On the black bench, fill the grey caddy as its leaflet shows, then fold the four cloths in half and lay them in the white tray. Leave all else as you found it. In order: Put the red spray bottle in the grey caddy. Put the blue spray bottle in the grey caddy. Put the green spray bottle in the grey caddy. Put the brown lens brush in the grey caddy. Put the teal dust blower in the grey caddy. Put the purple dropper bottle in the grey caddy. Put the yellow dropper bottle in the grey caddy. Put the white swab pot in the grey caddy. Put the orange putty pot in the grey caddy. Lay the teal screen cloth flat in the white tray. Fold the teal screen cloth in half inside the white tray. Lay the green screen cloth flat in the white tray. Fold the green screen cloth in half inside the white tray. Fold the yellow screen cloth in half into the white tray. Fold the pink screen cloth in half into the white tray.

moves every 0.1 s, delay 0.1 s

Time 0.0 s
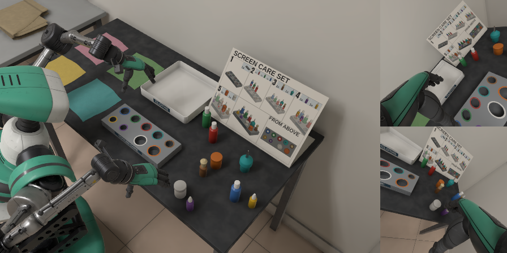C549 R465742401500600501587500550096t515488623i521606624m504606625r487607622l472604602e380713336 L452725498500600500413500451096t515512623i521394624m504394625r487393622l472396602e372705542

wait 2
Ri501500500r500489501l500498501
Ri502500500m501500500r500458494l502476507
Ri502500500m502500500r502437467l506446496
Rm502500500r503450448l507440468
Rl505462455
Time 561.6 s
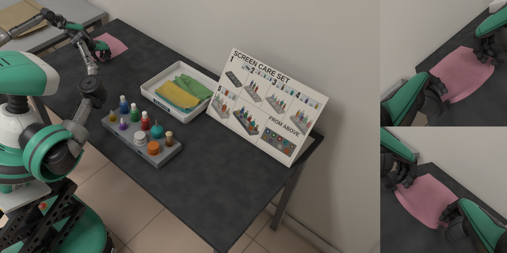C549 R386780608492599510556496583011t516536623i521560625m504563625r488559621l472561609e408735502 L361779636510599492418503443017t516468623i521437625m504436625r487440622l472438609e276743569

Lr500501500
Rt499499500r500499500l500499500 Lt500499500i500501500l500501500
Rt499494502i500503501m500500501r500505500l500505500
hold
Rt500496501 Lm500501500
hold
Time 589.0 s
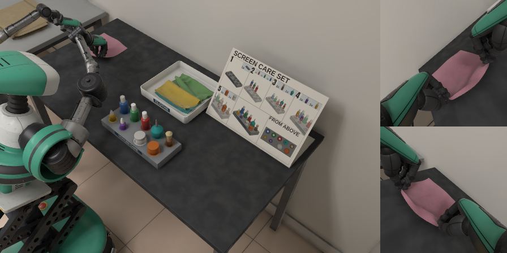C549 R385772607492599509550496586000t514543625i522549625m504551626r487547622l473549610e407732501 L359772635509599493418504443000t514459625i523449626m503450625r487453622l473451609e274742569

R502490498499500500500 L501490498499500501500
R502490499498500501500 L502490499
R501491499 L502490499499500501500
R502491498499500500500 L502491498499500501500
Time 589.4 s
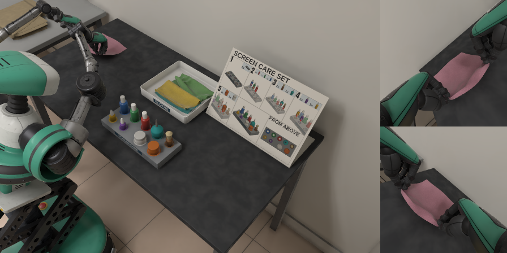C549 R385768607491599507550498586000t514543625i522549625m504551626r487547622l473549610e407730501 L359769634508599492418502443000t514459625i523449626m503450625r487453622l473451609e276741569

R502490497499500500500 L502490497
R503487496 L503487496
R504484495501500500500 L503484495501499500500
R505483494501500499500 L504483494
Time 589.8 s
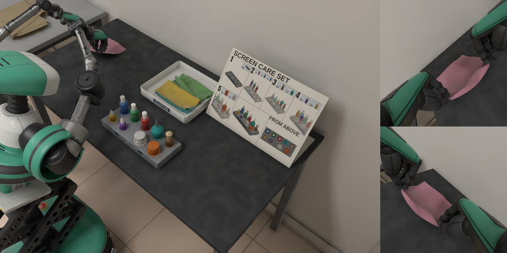C549 R386764606491599506550500587000t514543625i522549625m504551626r487547622l473549610e406729501 L360764633507599491418501443000t514459625i523449626m503450625r487453622l473451609e277739570

R505482493501500499500e508489494 L505482493501500499500
R504482494501499499500e507489494 L506482493
R506483494501500499500e507490494 L505483493502500499500e500492499
R505483493501500499500 L505483493
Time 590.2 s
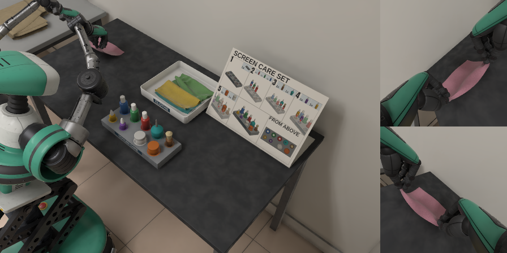C549 R388756603492599508550497587000t514543625i522549625m504551626r487547622l473549610e410724499 L362757631508599493418502442000t514459625i523449626m503450625r487453622l473451609e278737570

R506483493501500499500 L505482493501500498500
R505484493501500499500 L506483493501500498500
R506484493501500499500 L506484493
R507483492502500499500 L506484492501500499500
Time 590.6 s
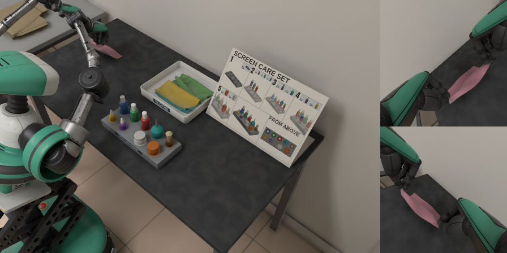C549 R391750601494599509550495587000t514543625i522549625m504551626r487547622l473549610e413721496 L365749628510599495419505442000t514459625i523449626m503450625r487453622l473451609e278735569

R508482491502500498500 L507483491502500499500
R508482490 L508482490502500499500
R509482489501500499500 L509482489501499499500
R510482489501500499500 L510482489501499498500
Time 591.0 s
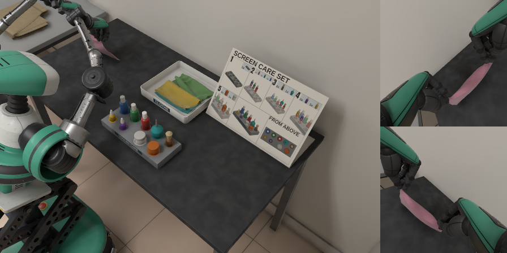C549 R394742597496599512550492586000t514543625i522549625m504551626r487547622l473549610e417718493 L368742624512599497419508442000t514459625i523449626m503450625r487453622l473451609e280733570

R511482489501500499500e509487488 L511482488502500498500
R511483488501500499500e509485487 L511482488e503492500
R511483488501500498500 L510482488501500499500
R511482488501500498500 L510482488502500499500
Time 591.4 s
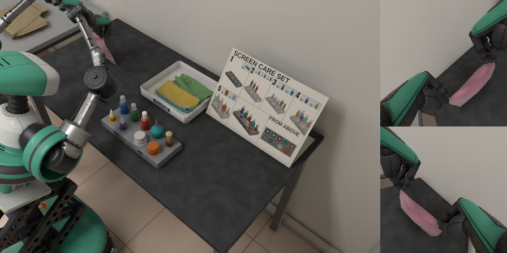C549 R399735593497599514550490586000t514543625i522549625m504551626r487547622l473549610e421713489 L373735620514599499419511442000t514459625i523450626m503450625r487453622l473451609e282730570

R511483488501500499500 L511484487502500499500
R511483488502500499500 L511483488501500498500
R511483488 L510483488501499498500
R508486490501500499500 L508486490
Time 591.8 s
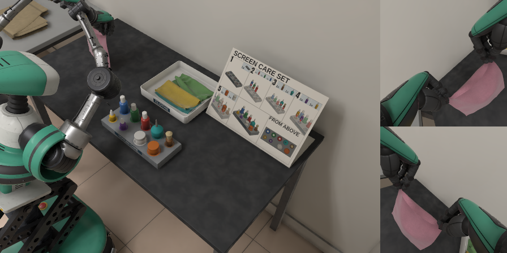C549 R404728588500599516549486586000t514543625i522549625m504551626r487547622l473549610e425710484 L377728615516599501419513442000t514459625i523450626m503450625r487453622l473451609e284727570

R505490493 L506490493501500499500
R503495497 L503494497
R501498499
hold
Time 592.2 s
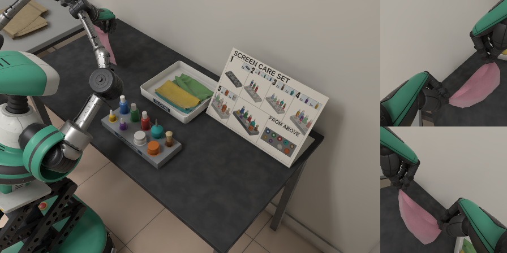C549 R407723585500599517549485586000t514543625i522549625m504551626r487547622l473549610e427709482 L380724612517598503420515442000t514459625i523450626m503450625r487453622l473451609e286725570

hold
hold
hold
hold
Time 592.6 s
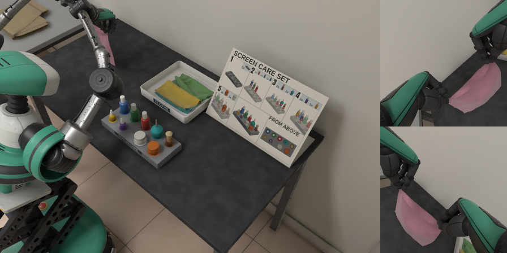C549 R407723585501599517549485586000t514543625i522549625m504551626r487547622l473549610e427709482 L380723612517598503420515442000t514459625i523450626m503450625r487453622l473451609e286725570

hold
hold
hold
hold
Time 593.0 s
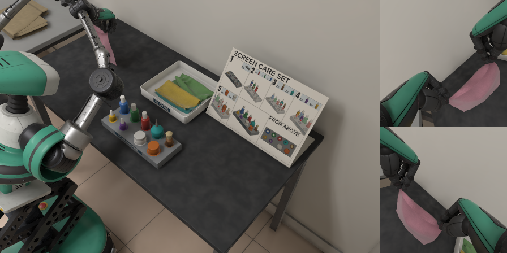C549 R407723585501599517549485586000t514543625i522549625m504551626r487547622l473549610e427709482 L380723612517598503420515442000t514459625i523450626m503450625r487453622l473451609e286725570

hold
hold
hold
hold
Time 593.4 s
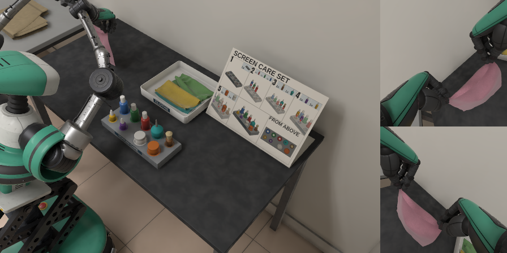C549 R407723585501599517549485586000t514543625i522549625m504551626r487547622l473549610e427709482 L380723612517598503420515442000t514459625i523450626m503450625r487453622l473451609e286725570

hold
hold
hold
hold
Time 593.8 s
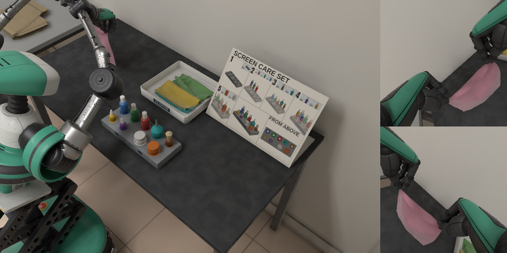C549 R407723585501599517549485586000t514543625i522549625m504551626r487547622l473549610e427709482 L380723612517598503420515442000t514459625i523450626m503450625r487453622l473451609e286725570

hold
hold
hold
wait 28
R505499497501500499500 L504499497
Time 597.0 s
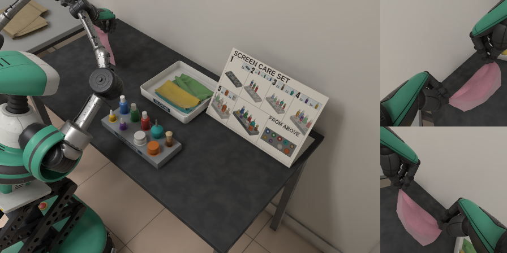C549 R407723585501599517549485586000t514543625i522549625m504551626r487547622l473549610e427709482 L380723612517598503420515442000t514459625i523450626m503450625r487453622l473451609e286725570

R510499493 L509499493501500500500
R516498488 L516498489
R520498485 L520497486
R522498485501500499500 L522497485501500499500e512492500
